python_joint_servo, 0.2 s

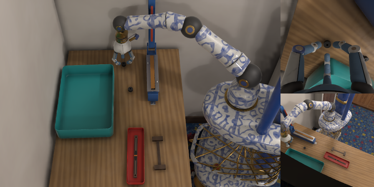R joints 15 58 33 50 -28 78 -107, 678 -21 46, 1 1 -100, -45 89 0, 37, tips 0 -27 146, 23 13 146, -23 13 146. Torso joints 399. Camera 159 1132 1448, 21 -56 -80, -94 -33 -2
arm.servo_j([0.269, 1.006, 0.573, 0.881, -0.481, 1.355, -1.864])
arm.gripper.move(0.037)
arm.move_thumb(0.000, -0.027, 0.146)
arm.move_index(0.023, 0.013, 0.146)
arm.move_middle(-0.023, 0.013, 0.146)
torso.move(0.399)

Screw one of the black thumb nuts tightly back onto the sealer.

arm.servo_j([0.275, 1.009, 0.570, 0.905, -0.483, 1.331, -1.858])
arm.gripper.move(0.032)
arm.move_thumb(0.000, -0.023, 0.146)
arm.move_index(0.020, 0.011, 0.145)
arm.move_middle(-0.020, 0.011, 0.145)
